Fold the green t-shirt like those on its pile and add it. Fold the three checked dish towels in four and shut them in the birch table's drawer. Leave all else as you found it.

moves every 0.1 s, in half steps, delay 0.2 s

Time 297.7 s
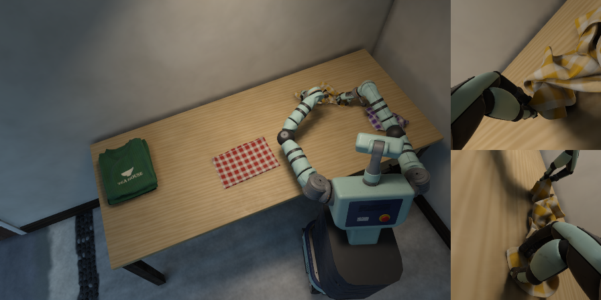C559 R646897551500599511405497530024t511520605i518557606m504556606e697875477 L588887551500600502538502407000t512466605i519459605m504462606e552859470

Rt501505500i500494500m500494500
Rt501506500i500494500m500495500
Rt501506500i500493500m500494500
Rt501506500i500493500m500494500
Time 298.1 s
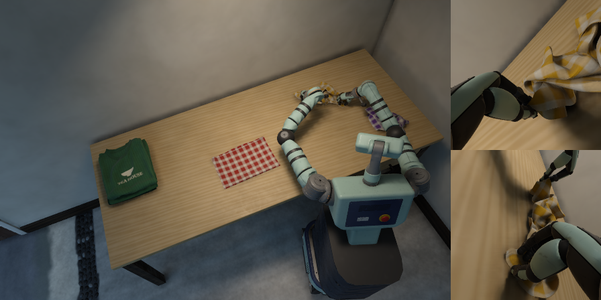C559 R646897551500599511405497530012t512524605i518551606m504548606e697875477 L588887551500600502538502407000t512466605i519459605m504462606e552859470

R504506496500500500500t500506500i500498499m500494500
Rt500506500i500500499m500494500
Rt500506499m500494499
Rt500507500
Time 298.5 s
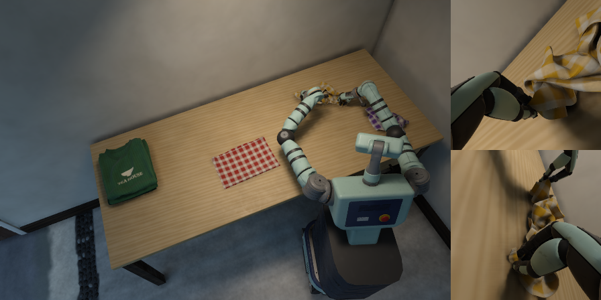C559 R646897551500599512405496531003t513530605i517548606m504542606e698875477 L588887551500600502538502407000t512466605i519459605m504461606e552859470

R501506499t500507500
Rt500508499
Rt500508499i500498500
Rt501517494i500491497m500493497
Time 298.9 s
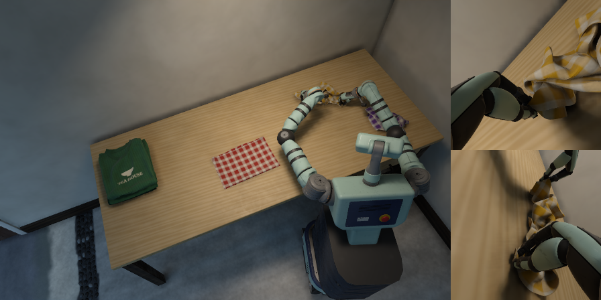C559 R646897551500599511405497531000t513533606i517548605m504541606e697875477 L588886551500600502538502407000t512466605i519459605m504461606e552859470

Rt503528487i499483493m501489494
Rt504536481i498479490m502486492
Rt504535482
hold
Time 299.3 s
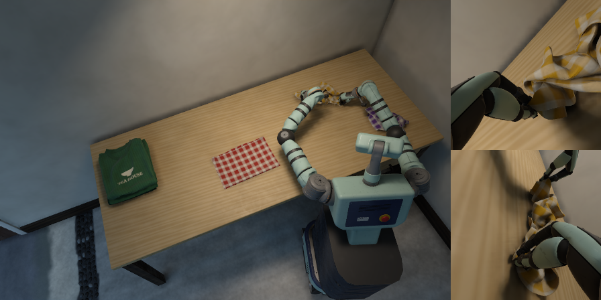C559 R646897551500599511405497531000t513536605i518546605m502539606e697875477 L588887551500600502538502407000t512466605i519459605m504461606e552859470

Rm502489493
hold
hold
hold
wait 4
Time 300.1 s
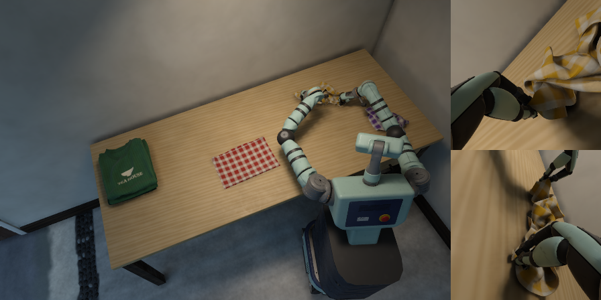C559 R646897551500599512405496530000t514537605i519546606m504538605e697875477 L588887551500600502538502407000t512466605i519459605m504461606e552859470

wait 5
R503502497
R501496499497500500500
R501488499496500501500
R501482496
R500478494497504503500t502526488i497483492m501492495
R500474494494508503500t500518493i497488495m501495497
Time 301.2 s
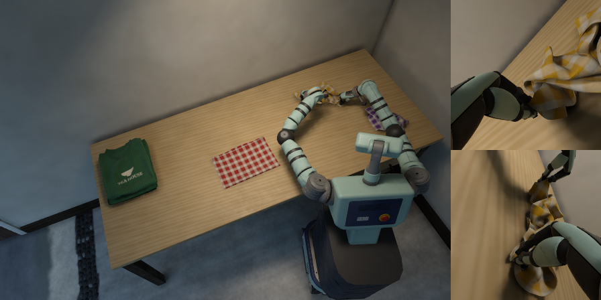C559 R646895551500600510405497530000t514538605i520547606m504538605e697873478 L588887551500600502538502407000t512466605i519459605m504461606e552859470

R500470494493508501500t500516494i497489496
R499470496494508503500
R500482497
R501492496
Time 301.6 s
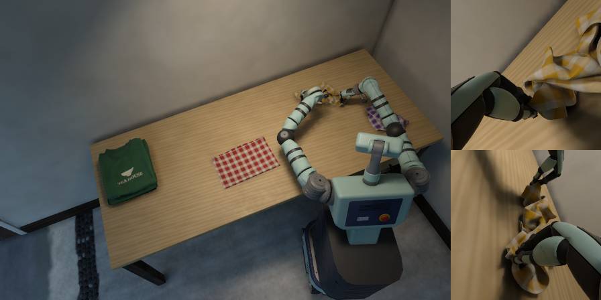C559 R645890551498600505407496536000t516537605i519548606m506538605e696869478 L588887551500600502538502407000t512466605i519459605m504461606e552859470

hold
hold
R501494496 L500494497
R501478493e486470494 L500478494e508486497
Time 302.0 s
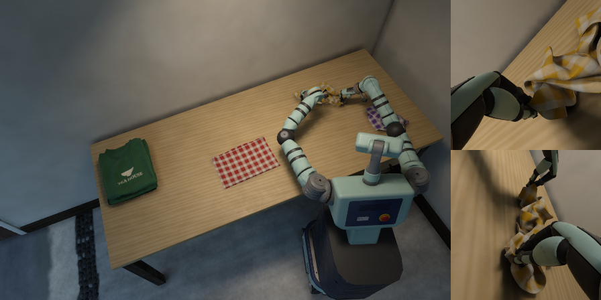C559 R645889551498600505407496537000t517537605i519548606m506538605e696869478 L588887551500600502538502407000t512466605i519459605m504461606e552859470

R501458493e480440486 L501458493503500500500e515464490
R501446490503500500500e473418479 L501448493e520450486
R501458490t498519492i498486494m498495497e464410476 L500458494e527452487
R501478496t499522490i498484493m498494496e456416479 L501476499e527466490
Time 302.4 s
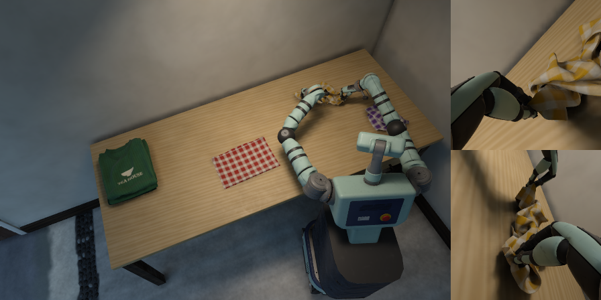C559 R645881551498600506407496537000t516537605i519548606m506538605e693858476 L588879551500600503538503408000t512466605i519459605m504461606e553852468

R501502499497500500500t500526488i498481492m500494497e463446489 L500504503497500500500e520490497
R500512497t502527486i498479490m500495497e480480497 L500512503e513506504
Rt501516492i498485493m500498499e493496501
hold
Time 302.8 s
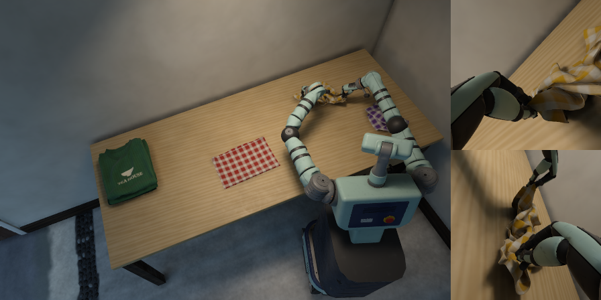C559 R645880551498600504407496536000t512546602i518544605m504532602e687847473 L588878551500600502538502407000t512466605i519459605m504461606e556847466

Rt504517491i499486493m500499499
Rt502492503i500501501m499510504
Rt502491502
hold
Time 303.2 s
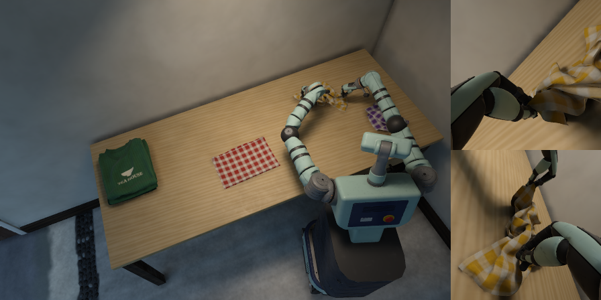C559 R645879551498600505407496536000t510545603i516545605m504532601e687847473 L588877551500600502538502407000t512466605i519459605m504461606e556847466

hold
Rt501505497i499489495m499505502
Rt501504498i499490496m499505503
Rt501499500i500495498m499506504
R503482489501504501500t500496501i500498500m499507505 L499482493501502501500
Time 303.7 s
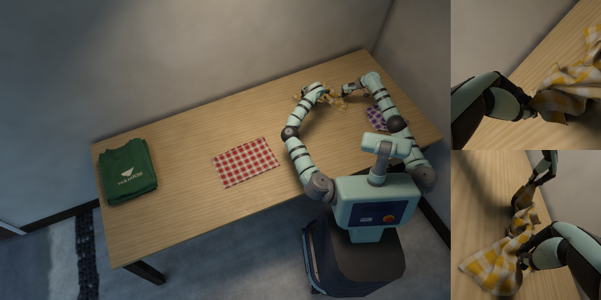C559 R645880551498600505407496536000t512544602i518545606m504533600e687847473 L588877551500600502538502407000t512466605i519459605m504461606e556847466

R504452482501508504500t500495501 L497454486504508501500
R507428473503512506500m498507504 L497432480507512501500
R507420470503514506500t499496500i500497499 L497424477507512501500
R505420472501514507500 L497422477507512501500
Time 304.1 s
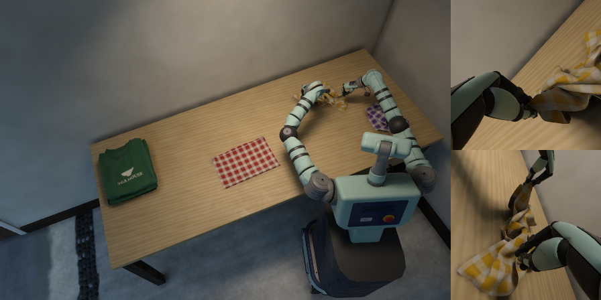C559 R646871549496600506409494542000t513543601i519547607m504533601e694851474 L588870549499600505533505406000t512466605i519459605m504461606e552844465

R505422475501512507500t499496500 L497424477507512501500
R505422475501512507500t499496501i500499500 L498426476507512501500
R507422473501512507500 L498426476506512503500
R507422473501514507500 L498424476506512503500
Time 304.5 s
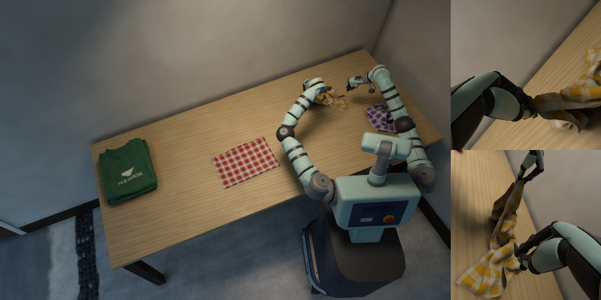C559 R647854544492599508414489551000t513542600i520546606m504533601e700849474 L587854545499599511524511404000t512466605i519459605m504462606e548838463

R508422474501514507500 L501424473507512501500
R510424473503514508500 L500424472509514503500
R508424472503514508500m499505503 L500424472510514501500
R511424472506516508500 L498426470510516501500
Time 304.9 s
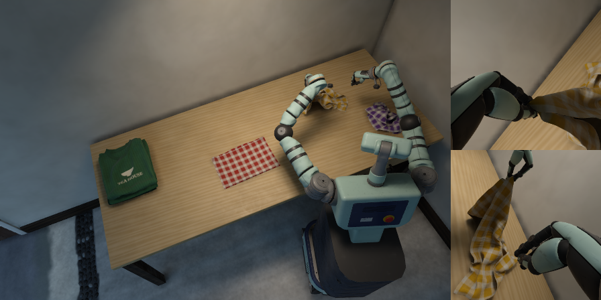C559 R648838539487599511421483559000t513541601i520546607m503536602e704843473 L587837540498599516514517402000t512466605i519459605m504462606e546832460

R510424470509516508500 L500426466511518500500
R511426469509516508500 L501424465511518500500
R512426467509518508500 L503424466511518500500
R511426469509518508500 L503424466511518500500
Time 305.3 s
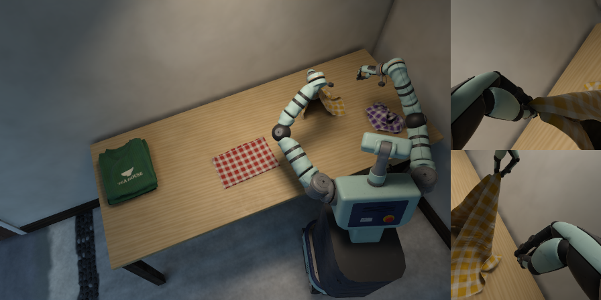C559 R650822533483597518430475567000t513541601i520546606m503537604e708837472 L587821534500597525502525403000t512466605i519459605m504461606e543827457

R511424469509518508500 L503426466511518500500
R511424472509518508500 L503424469513518498500
R511424474510516507500m500502501 L503424472513518498500
R510424476511516508500 L503422477513520498500
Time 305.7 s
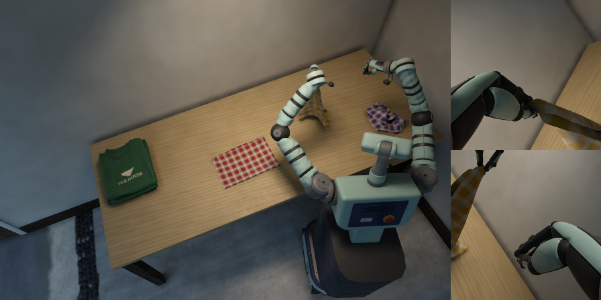C559 R653803527480594528444465575000t513541601i520546606m503537604e711829470 L587803526505594534487535407000t512465605i519459605m504461606e541822455

R510424479511516508500 L501422479514520497500
R508422480510516507500 L501422479514520497500
R508422480511516506500 L503420480513520496500
R508436483510514504500 L501436484511514497500
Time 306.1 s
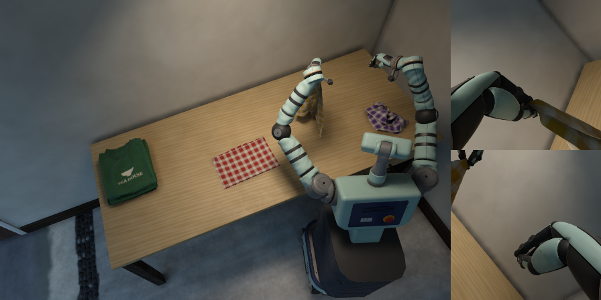C559 R654789524479590537454457578000t513541601i520546606m503537604e710819468 L588789523512590541476543413000t512465605i519459605m504462606e543816453

R506466491 L503468491506506500500
hold
R500500500501500501500
hold
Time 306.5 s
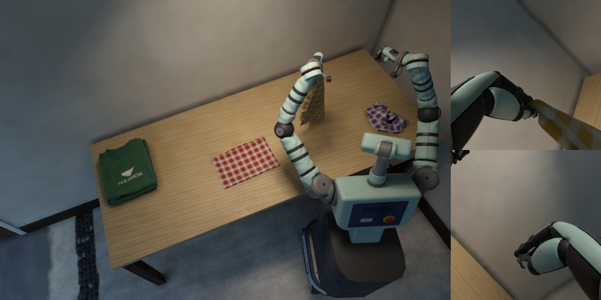C559 R655780522479588542459453579000t513541601i520546606m503537604e709814466 L588780521515588544471547417000t512465605i519459605m504462606e545813453

hold
hold
hold
hold
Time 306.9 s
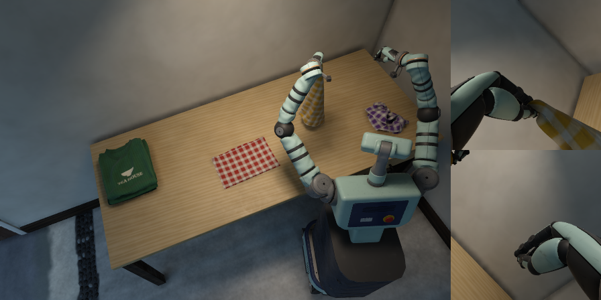C559 R655781522479588542460453578000t513541601i520546606m503537604e709814466 L588780521515588544471547417000t512465605i519459605m504462606e545813453

hold
hold
hold
hold
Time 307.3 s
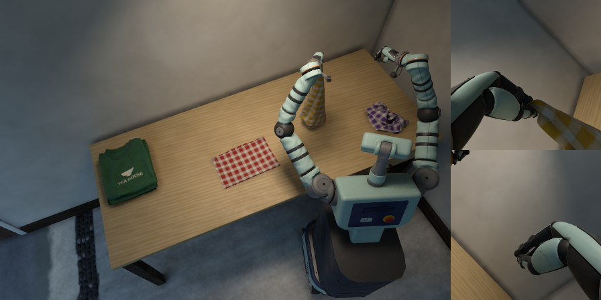C559 R655781522479588542460453578000t513541601i520546606m503537604e709814466 L588781522515588544471547417000t512465605i519459605m504462606e545813453

hold
hold
hold
hold
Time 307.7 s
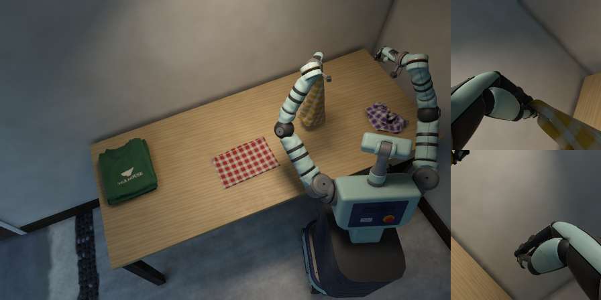C559 R655781522479588542460453578000t513541601i520546606m503537604e709814466 L588780522515588544471547417000t512465605i519459605m504462606e545813453

hold
hold
hold
hold
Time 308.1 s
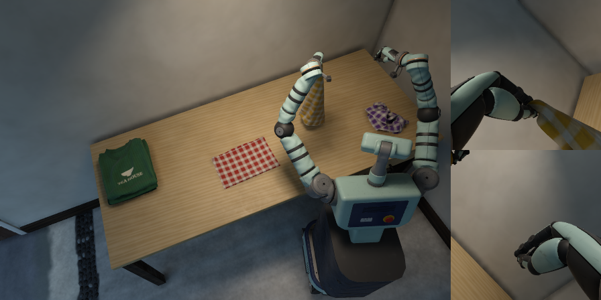C559 R655781522479588542460453578000t513541601i520546606m503537604e709814466 L588781522515588544471547417000t512465605i519459605m504462606e545813453

hold
hold
hold
hold
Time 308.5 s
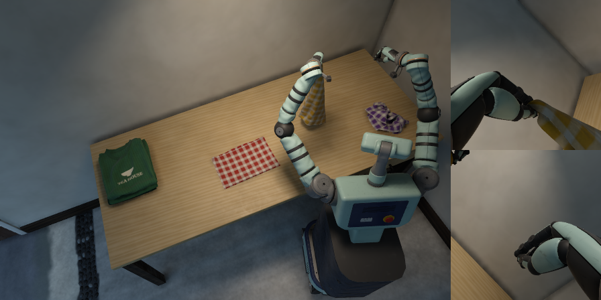C559 R655781522479588542460453578000t513541601i520546606m503537604e709814466 L588781522515588544471547417000t512465605i519459605m504462606e545813453

hold
hold
hold
hold
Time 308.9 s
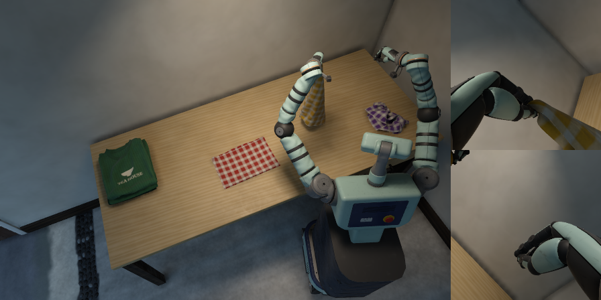C559 R655781522479588542460453578000t513541601i520546606m503537604e709814466 L588781522515588544471547417000t512465605i519459605m504462606e545813453

hold
hold
Ri499498499
hold
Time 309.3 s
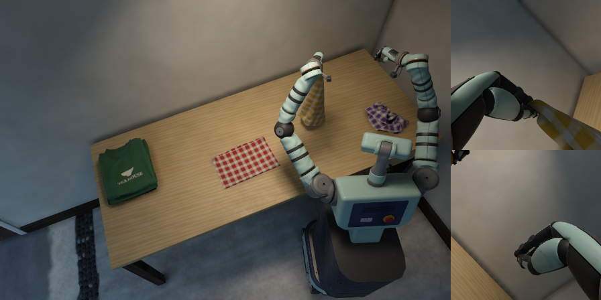C559 R655781522479588542460453578000t513541601i520546606m503537604e709814466 L588781522515588544471547417000t512465605i519459605m504462606e545813453

hold
R500534489500494500500t499496501i501500500m499504501
R497570483501486501500t498487503i500508502m499512503
R497582483501484501500t498474503i501519502m499524504 L503498497500502500500
R496582482501484501500t498471501i499522500m499523501e531584514 L503496497
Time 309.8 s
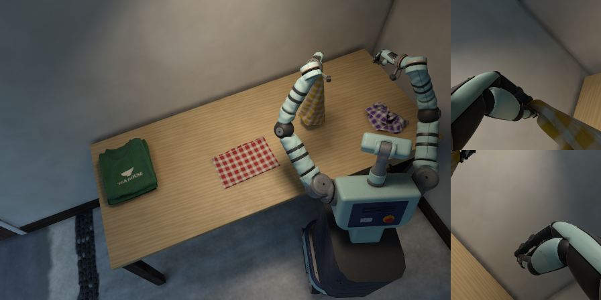C559 R654788521477588542456452576000t513538602i520547607m503541604e713821468 L588781521515588544471547417000t512465605i519459605m504461606e545813453

R493582482500484503500t500479500i499516499m501519499e526584511
R490582482500484503500i499508498e521582507
R487580482500484500500t501496500
R486580483500484500500i499501499
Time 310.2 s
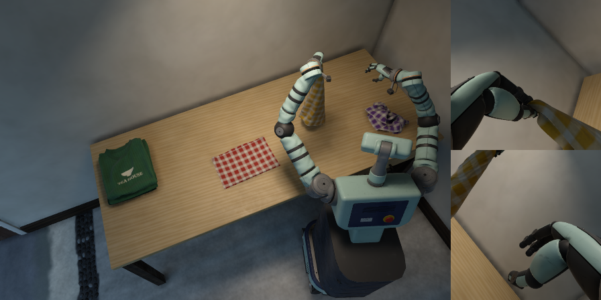C559 R653807517471587540449450570044t511510604i519568607m503566606e720839470 L588781522516588544470547417000t512465605i519459605m504462606e545813453

R484580485500484500500
R484580485500484500500t501501501i499500500
R482580485499484501500i500499500e499578490
R479578485499484501500e493578490
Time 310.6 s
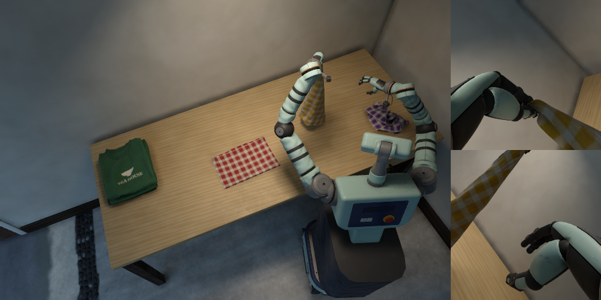C559 R649825514466586537441450563047t512509604i518569606m503568605e723855469 L588780521516588544470547417000t512465605i519459605m504462606e545813453

R477578486500484500500i500499499e491572486
R477572489499486499500e491566486
R486540492
R496512493500496500500
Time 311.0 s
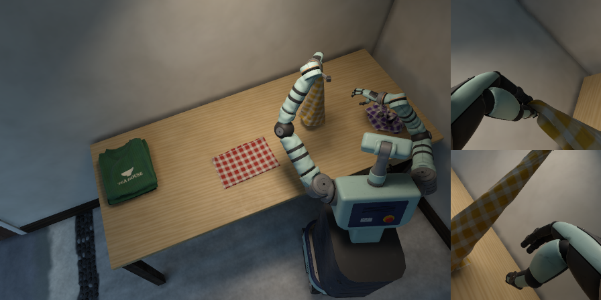C559 R644843512462586533434450556045t512510604i518568605m503568605e722870466 L588780522516588544470547417000t512465605i519459605m504462606e545813453

hold
R500496497500500500500
hold
R501494499 L500496497
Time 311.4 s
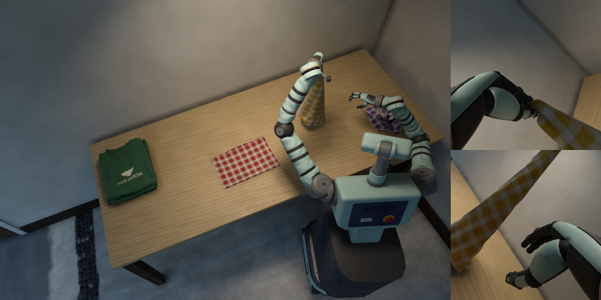C559 R643845511461586532433450555045t512510604i518568605m503568605e722872465 L588780521516588544470547417000t512465605i519459605m504461606e545813453

R501480496e527460493 L501480493e500484494
R501460493503500500500e548416480 L501458487503500500500e503464486
R501446490e545398471 L501444484e506452483
R501450493e534404471 L501450490e510454487
R503464500e522420474 L500466503e510462493
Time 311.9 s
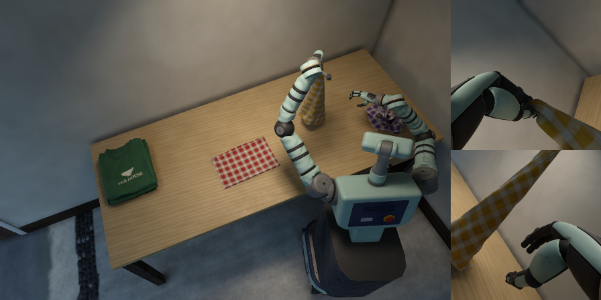C559 R643839511462586533433449554045t513510604i518568605m503568605e730856462 L588774521516588545470548417000t512465605i519459605m504461606e545805450

R501484507497500500500e515444479 L502486513e508478497
R500500508e510468490 L502502513497500500500
R500504503
hold
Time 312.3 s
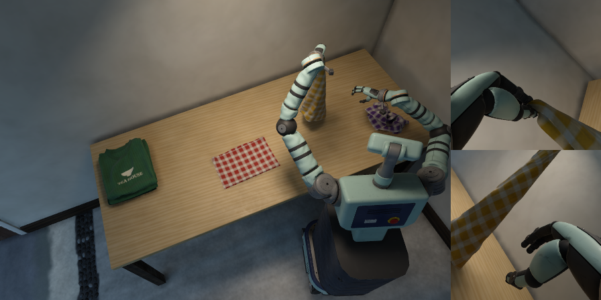C559 R643833511462586533433450555045t513510604i518568605m503568605e734842457 L588768521516588545470548417000t512465605i519459605m504461606e546800448

R501492496500500500500 L500492494
R500492494
hold
hold
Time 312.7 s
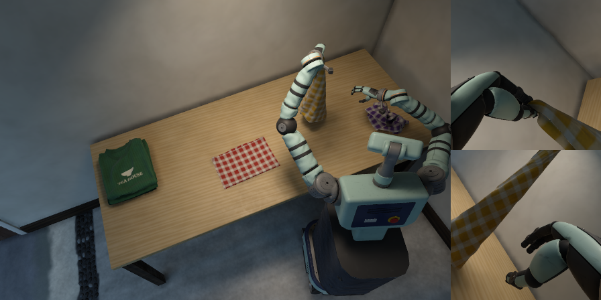C559 R643834511462587532433450555045t513510604i518568605m503568605e735842458 L588769522516588544470547417000t512465605i519459605m504461606e546800449

B499500505
B499501518
B498502534
B497503549
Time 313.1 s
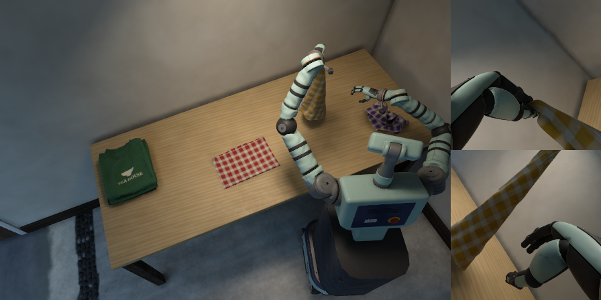C559 R642834511461587532433450554045t513510604i518568605m503568605e732842460 L586769521515588544471547416000t512465605i519459605m504461606e544800446

R494496494 B497503559
B497503565
B496503565
B496504560
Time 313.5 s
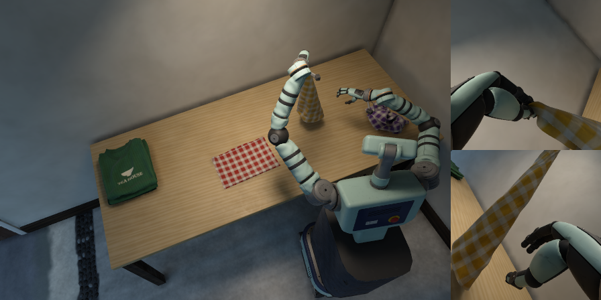C559 R617833508457587525425450543045t513510604i518568605m503568605e713842473 L561769509508588546485547413000t512465605i519459605m504461606e530800427

B497503550
B498502537
B499501521
hold
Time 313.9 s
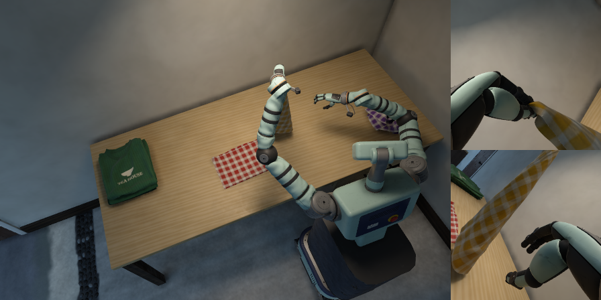C559 R591833500453587518419450530045t513510604i518568605m503568605e694842481 L536769492500588547500547412000t512465605i519459605m504461606e521800408

hold
hold
hold
hold
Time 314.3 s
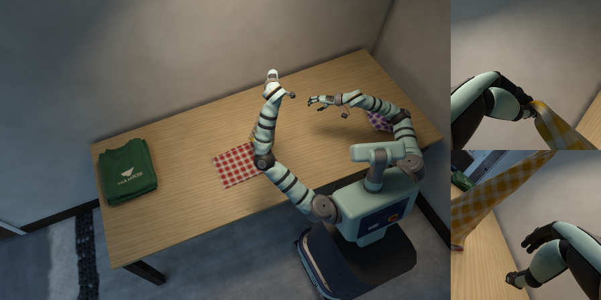C559 R588834500453587516418450528045t513510604i518568605m503568605e693842482 L533769490499588547502547412000t512465605i519459605m504461606e520800407

hold
hold
hold
hold
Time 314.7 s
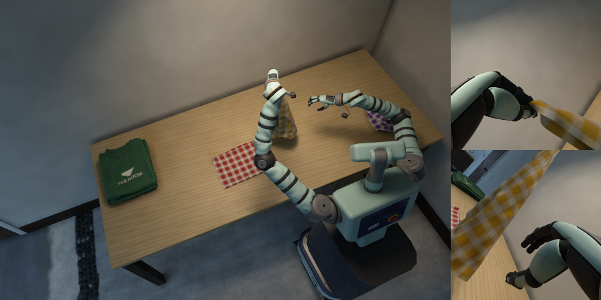C559 R588833499453587517418450528045t513510604i518568605m503568605e693842482 L533769490499588547502547412000t512465605i519459605m504461606e520800407

hold
hold
hold
hold
